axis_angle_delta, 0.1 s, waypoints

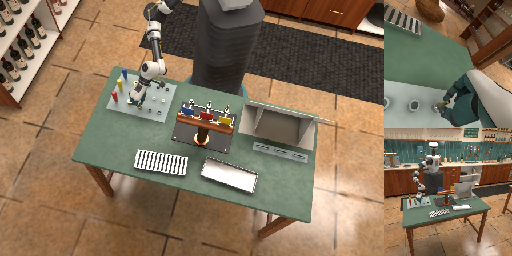R 352 -628 49, 4 -5 -100, 58 -82 6, 2, tips 15 34 124, 16 58 125, 7 43 74, -10 40 66, -21 39 60. Base. Camera 1274 -680 1552, -42 17 -89, 27 96 6

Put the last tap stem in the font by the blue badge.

position: 0.0 0.0 0.1; gripper: 0.1; thumb: 0.0 0.3 -0.1; index: 0.0 -0.3 -0.1; middle: 0.0 0.0 0.0; ring: 0.0 0.0 -0.1; little: 0.0 0.0 0.0
base: 0.0 0.0 0.0
